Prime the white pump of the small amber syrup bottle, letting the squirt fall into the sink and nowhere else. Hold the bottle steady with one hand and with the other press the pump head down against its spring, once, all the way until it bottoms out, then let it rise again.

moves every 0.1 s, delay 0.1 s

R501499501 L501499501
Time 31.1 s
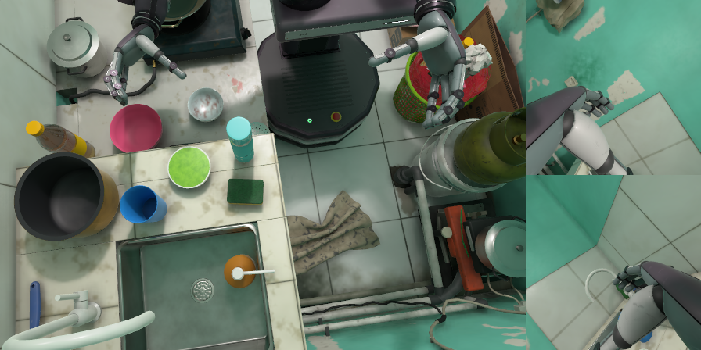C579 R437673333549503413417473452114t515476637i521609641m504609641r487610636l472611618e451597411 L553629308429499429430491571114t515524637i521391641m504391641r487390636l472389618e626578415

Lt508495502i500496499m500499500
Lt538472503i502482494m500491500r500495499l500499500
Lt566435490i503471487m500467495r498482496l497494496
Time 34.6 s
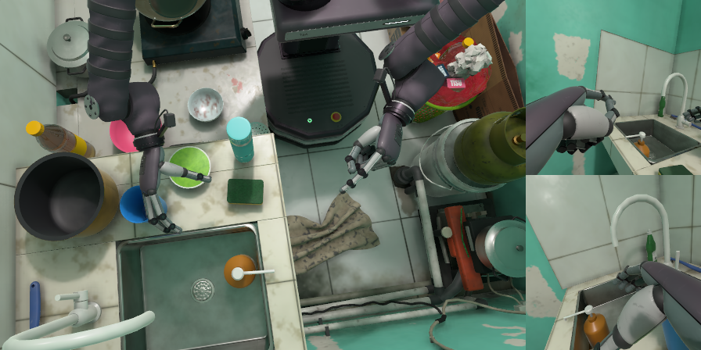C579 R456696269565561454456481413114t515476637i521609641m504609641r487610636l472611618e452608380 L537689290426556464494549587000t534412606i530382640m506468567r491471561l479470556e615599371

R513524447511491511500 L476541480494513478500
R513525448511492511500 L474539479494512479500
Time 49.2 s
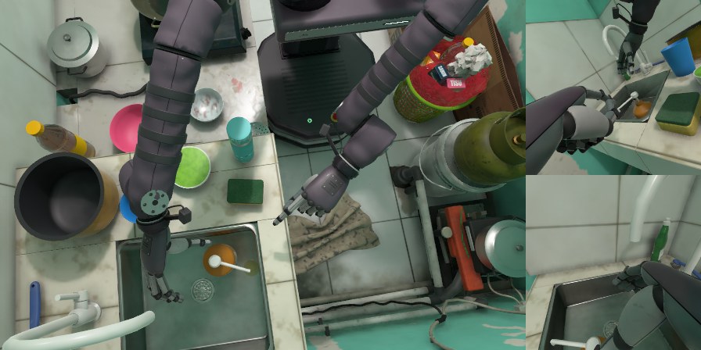C579 R456702235548582469454493411114t515476637i521610641m504609641r488611636l472610619e474621350 L516716272461587470554548569000t534412606i529383640m506468567r491471561l479470556e587615360

hold
hold
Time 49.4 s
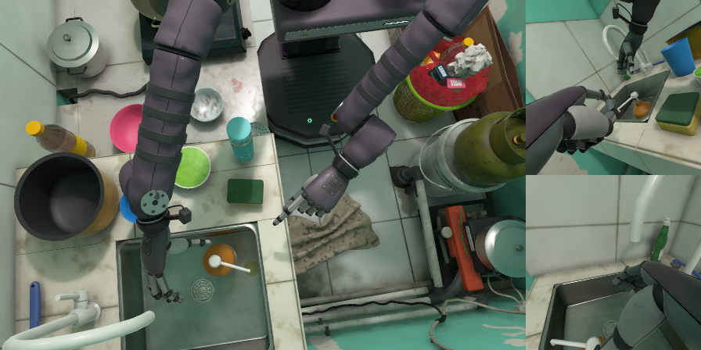C579 R456702235548582469454493411114t515476637i521610641m504609641r488611636l472610619e474621350 L516716272461587470554548569000t534412606i529383640m506468567r491471561l479470556e587615360

hold
hold
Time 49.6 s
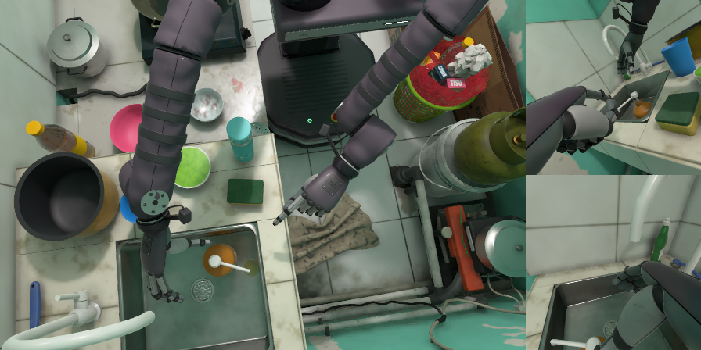C579 R456702235548582469454493411114t515476637i521610641m504609641r488611636l472610619e474621350 L516716272461587470554548569000t534412606i529383640m506468567r491471561l479470556e587615360

done
